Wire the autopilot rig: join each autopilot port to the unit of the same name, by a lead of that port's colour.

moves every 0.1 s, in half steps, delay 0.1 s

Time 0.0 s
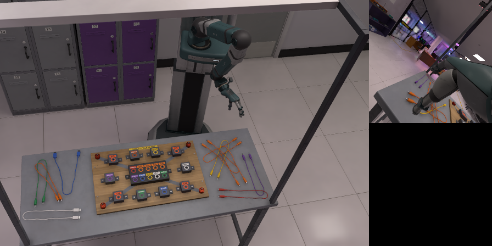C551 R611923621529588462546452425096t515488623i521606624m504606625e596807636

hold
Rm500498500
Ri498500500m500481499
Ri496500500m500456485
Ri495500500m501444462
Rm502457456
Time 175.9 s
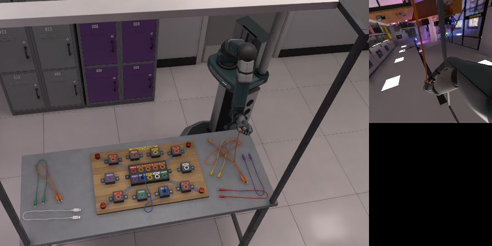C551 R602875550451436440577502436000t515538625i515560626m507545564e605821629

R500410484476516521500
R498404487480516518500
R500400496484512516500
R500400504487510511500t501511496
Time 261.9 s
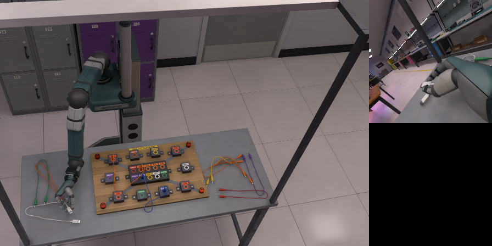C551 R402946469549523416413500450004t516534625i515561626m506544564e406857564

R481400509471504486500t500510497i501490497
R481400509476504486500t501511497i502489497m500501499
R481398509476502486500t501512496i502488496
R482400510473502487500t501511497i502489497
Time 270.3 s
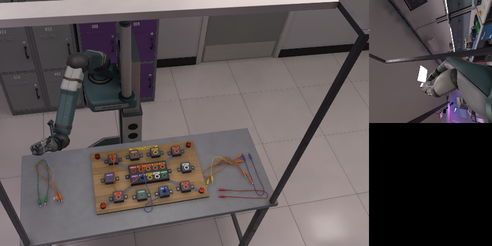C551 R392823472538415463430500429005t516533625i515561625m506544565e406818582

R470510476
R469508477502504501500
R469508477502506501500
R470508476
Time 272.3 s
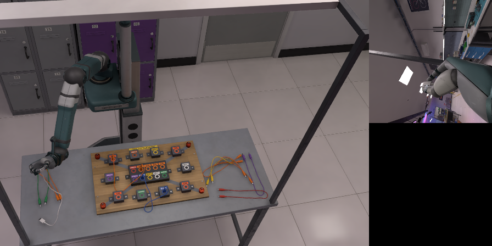C551 R390855464542433439419501442004t516534624i515562625m506544565e404831574

R566560541522502518500t501513496i502486496
R561566547525502517500
R556568551528502519500i502487496
R548570556532502521500
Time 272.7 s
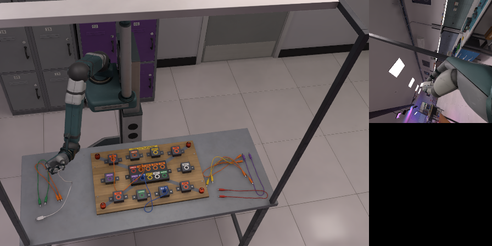C551 R403869472548450428417501444004t516534624i515561625m506545563e409826576

R540572558534502522500
R536570558531502523500
R532570556531500523500
R529570554534500522500
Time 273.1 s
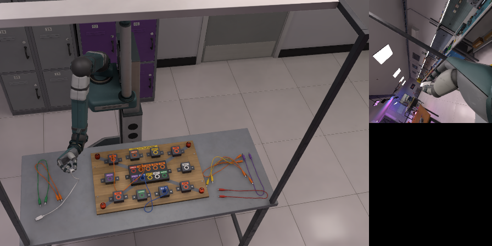C551 R411885484553476419416501445004t516534624i515561625m506545563e411821580

R525572556534498522500
R518576557533498524500
R509580556533498524500t501511497i502489497
R499582557531500523500t501512496i502487496
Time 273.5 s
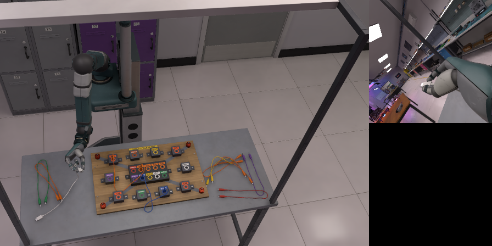C551 R416901496555504416416500445004t516534624i515561625m506545563e413818582

R489586558531500523500t501511496i502489496
R481588556531500523500t501507498i501493498
R475588555532500521500t501506498i501494498m500500501
R470588555530500520500m500499502
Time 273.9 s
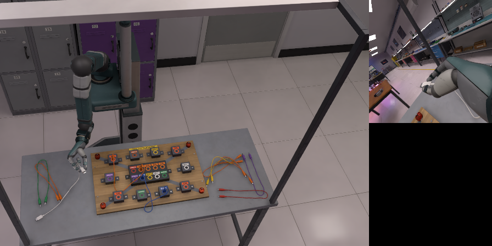C551 R413921508552532421417498445004t516534624i516561625m506545563e411820580

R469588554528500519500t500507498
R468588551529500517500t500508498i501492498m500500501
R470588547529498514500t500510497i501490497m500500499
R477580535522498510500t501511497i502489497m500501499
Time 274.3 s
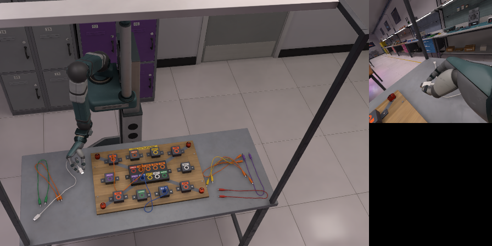C551 R407940520546554430417499445004t516533624i516561625m506544564e406827576

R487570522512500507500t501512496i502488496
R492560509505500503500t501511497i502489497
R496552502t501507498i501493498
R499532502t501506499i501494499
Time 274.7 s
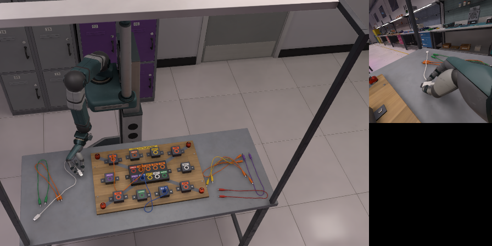C551 R404956525543564436417500444004t515534624i516561625m506545563e403837571

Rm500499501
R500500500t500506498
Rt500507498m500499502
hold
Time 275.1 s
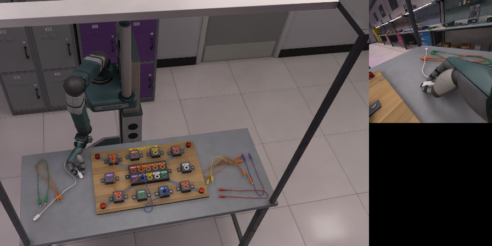C551 R404960525543564436417500444004t515534624i516562626m506544564e403841569

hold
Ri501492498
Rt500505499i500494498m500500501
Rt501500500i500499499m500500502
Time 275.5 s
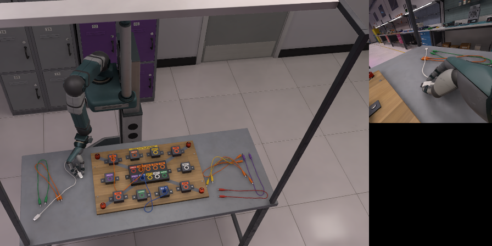C551 R404960525543564436417500444004t515534624i516562626m506544565e402841569

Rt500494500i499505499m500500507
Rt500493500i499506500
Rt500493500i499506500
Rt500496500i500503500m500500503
